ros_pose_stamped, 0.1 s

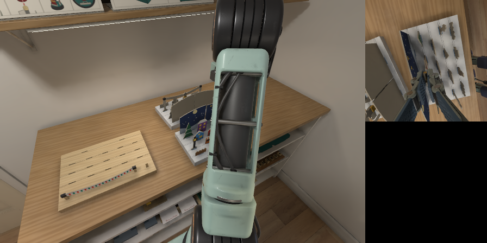R 468 -321 186, 0 0 -100, -100 -1 0, 7. Base. Head -27 43. Camera -6 97 637, 66 -33 -68, -45 -89 0
pose: {position: {x: 0.4679, y: -0.3214, z: 0.1863}, orientation: {x: -0.712, y: 0.702, z: 0.001, w: 0.001}}
gripper: {position: 0.0067}
base: {forward: 0.0000, left: 0.0000, turn_left: 0.000}
head: {pan: -0.469, tilt: 0.746}

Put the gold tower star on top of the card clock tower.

pose: {position: {x: 0.4670, y: -0.3210, z: 0.1844}, orientation: {x: -0.712, y: 0.702, z: 0.001, w: 0.001}}
gripper: {position: 0.0000}
head: {pan: -0.466, tilt: 0.745}
